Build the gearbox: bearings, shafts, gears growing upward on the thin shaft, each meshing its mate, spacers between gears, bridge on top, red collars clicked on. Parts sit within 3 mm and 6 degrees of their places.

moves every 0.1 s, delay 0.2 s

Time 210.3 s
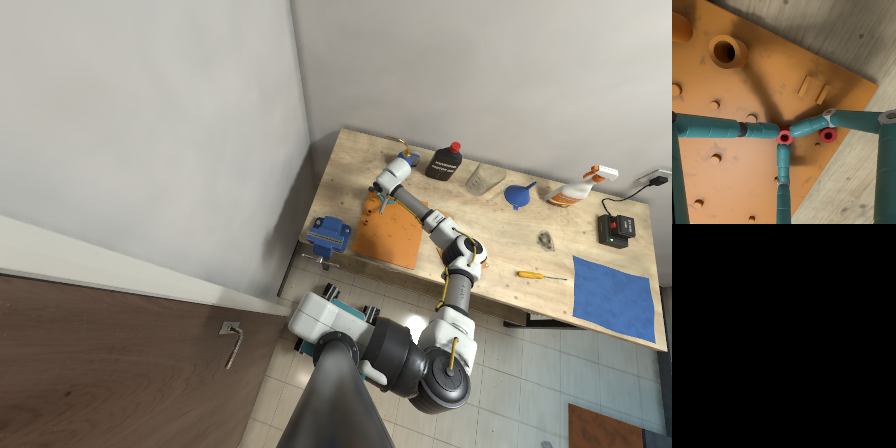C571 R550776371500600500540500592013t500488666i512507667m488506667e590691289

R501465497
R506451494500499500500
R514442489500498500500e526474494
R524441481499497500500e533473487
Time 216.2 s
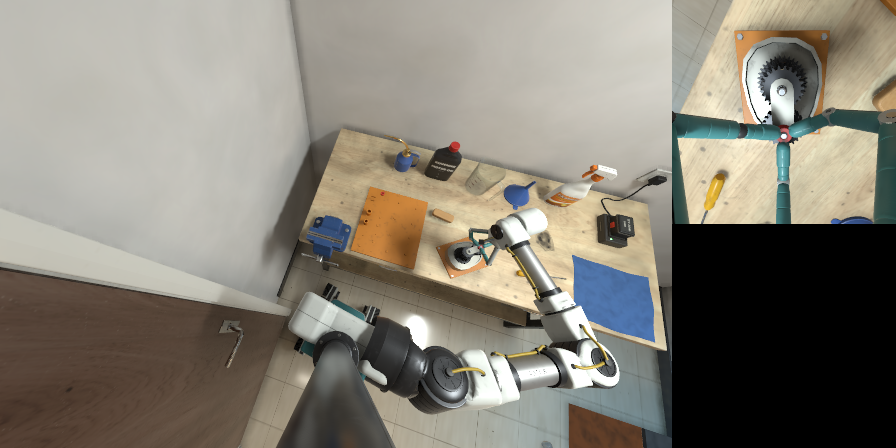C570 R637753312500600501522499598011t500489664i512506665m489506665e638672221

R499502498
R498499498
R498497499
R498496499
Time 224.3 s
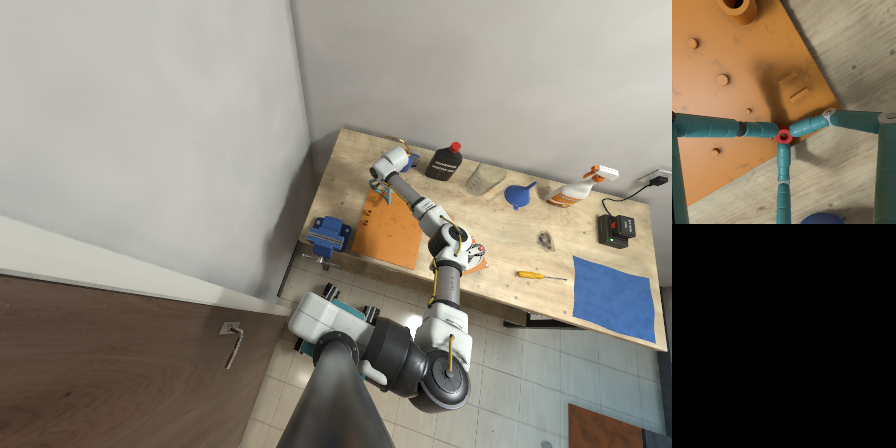C571 R549774382500600500486500599014t500487667i512507667m489506667e579686296

R509444490500495500500e528474496
R517439481500493500500m504498497
R527443471499491500500
R536453462499489500500i495496497m505497497
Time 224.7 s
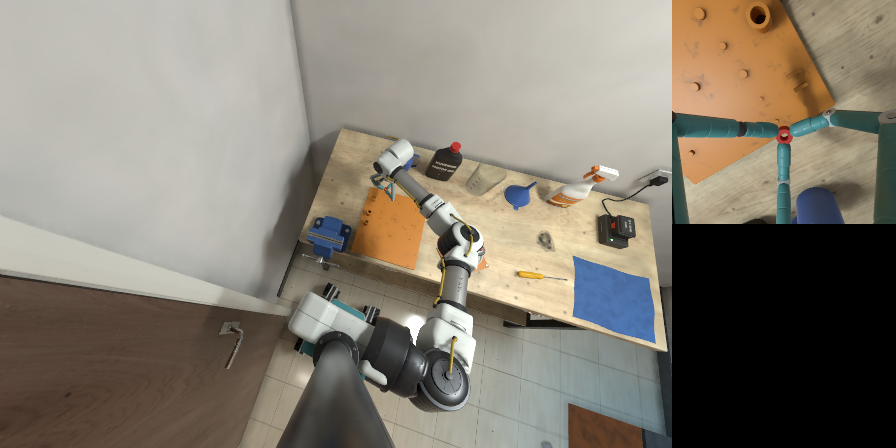C571 R552758379500600501481499598014t500487667i512507667m489506667e588679294

R542465455499488500500t500504498
R546475452499487500500
R548485449499487500500e551492454
R549492449499486500500e547493452
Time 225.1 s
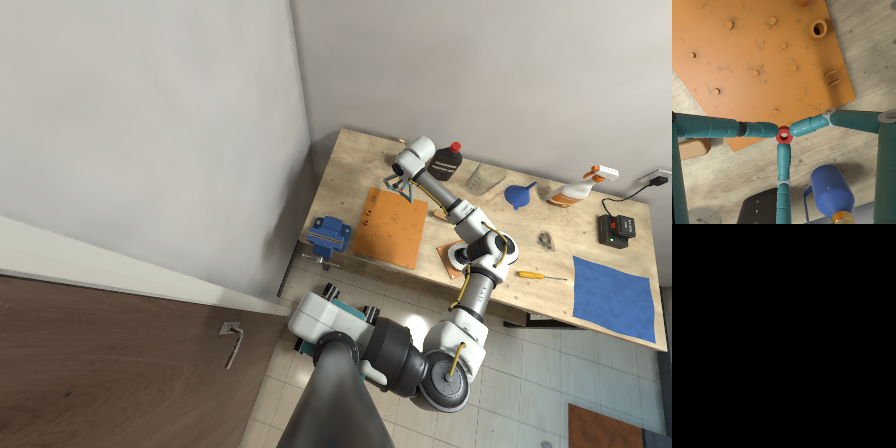C571 R565745366500600501468499595013t500487667i512507667m489506667e606675283

R550496448499486500500e545494447
R549498448499486500500e540497445
R549499448499486500500e537496442
R549499448499486500500e533494441
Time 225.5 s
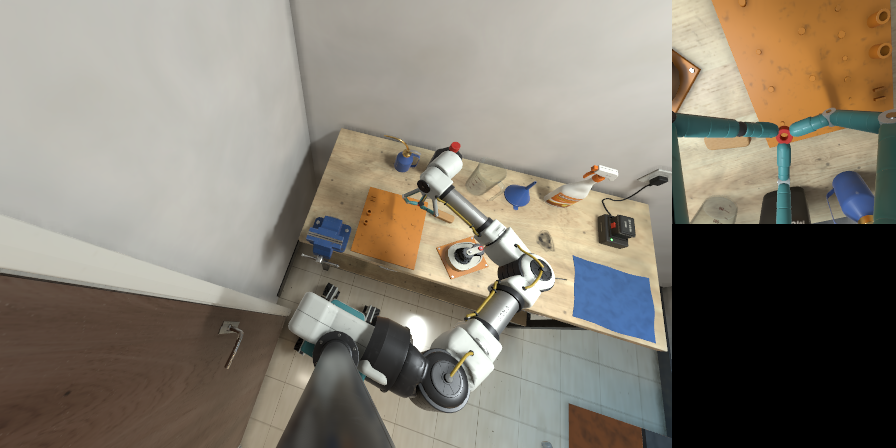C570 R582743349500600501453499588013t500487667i512507667m489506667e622672266

R550499448499486500500
R550499448499487500500
R550499448499488500500
R549499448499488500500
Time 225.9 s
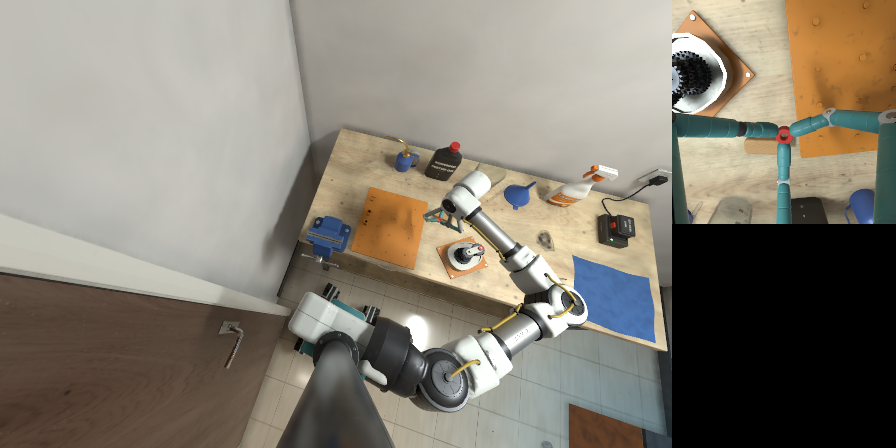C570 R600743332500600500439500579013t500487667i512507667m489506667e632671246

R549499449500489500500
R549501449500490499500
R541507457500492499500
R527516470
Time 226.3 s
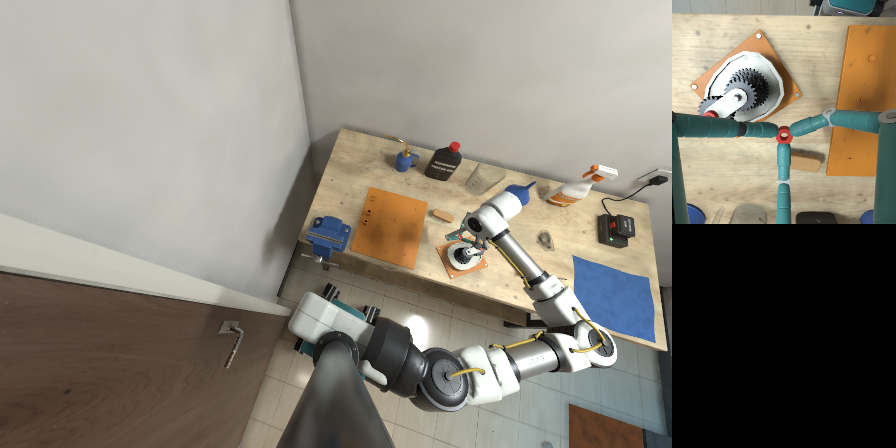C570 R617743315500600501429499570013t500487667i512507667m489506667e637668225

R513518485
R504513495
hold
hold
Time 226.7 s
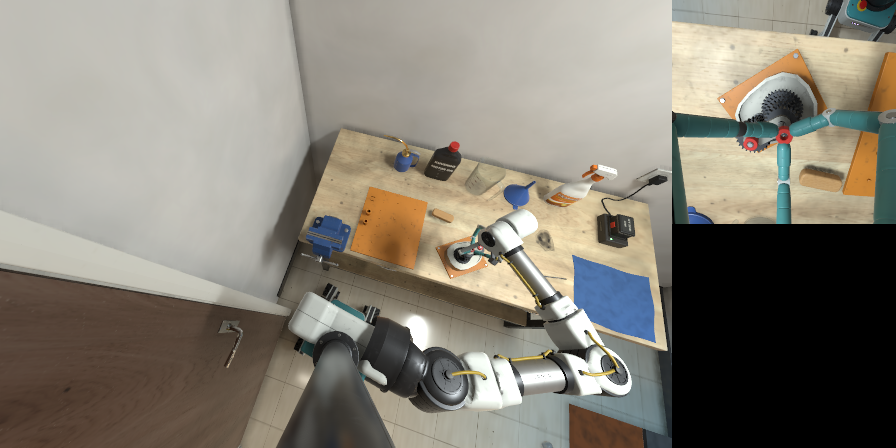C570 R624749307500600500426500567013t500487667i512507667m489506667e638668217

Ri494496497m504498499
hold
R498499500
R499503501e500499501
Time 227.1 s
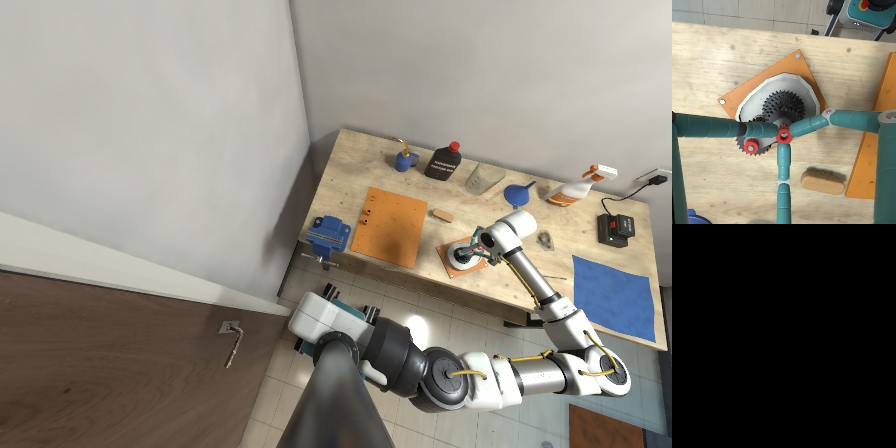C570 R624749307500600500426500567013t500487667i512507667m489506667e638668217

R500507501e500500501
R501511501e500501500
R500512500
R499508499
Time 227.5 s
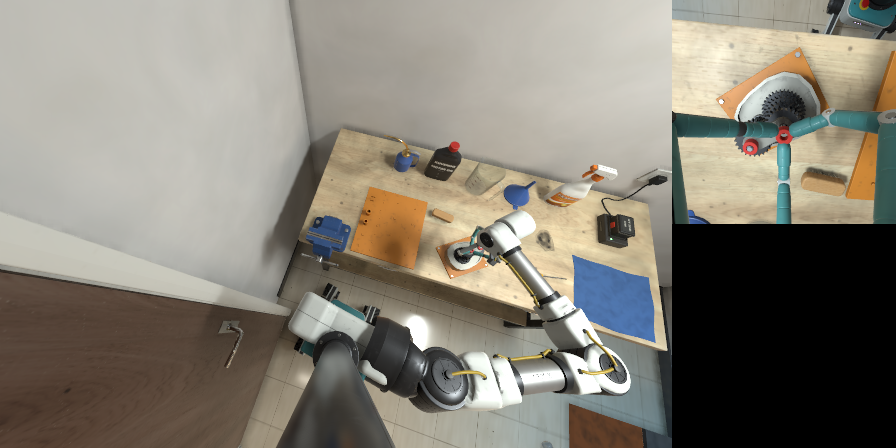C570 R625751308500600500426500567013t500487667i512507667m489507667e638668217

hold
hold
hold
Rm504497497
